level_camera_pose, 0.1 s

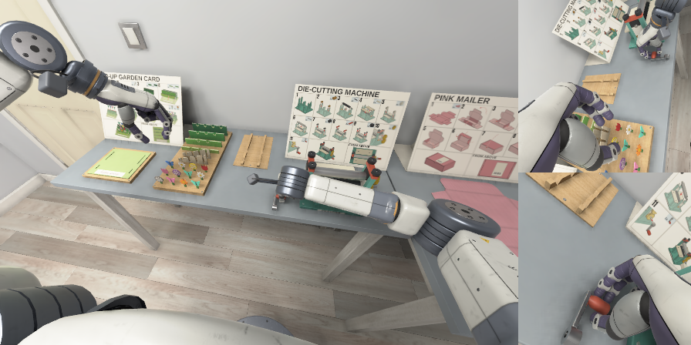R 82 528 388, 0 100 0, 16 0 99, 19, tips 15 28 125, 24 61 125, 6 62 126, -10 40 66, -21 39 60. L -268 271 389, 0 100 0, -86 0 -51, 31, tips 15 -24 125, 24 -70 126, 7 -69 125, -10 -40 66, -21 -39 59. Base. Camera 543, 0 72 69, 100 0 0
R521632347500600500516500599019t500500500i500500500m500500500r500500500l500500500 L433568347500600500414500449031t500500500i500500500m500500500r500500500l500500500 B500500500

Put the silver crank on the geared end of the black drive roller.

R521632347500600500516500599001t500506499i499497499m500496499
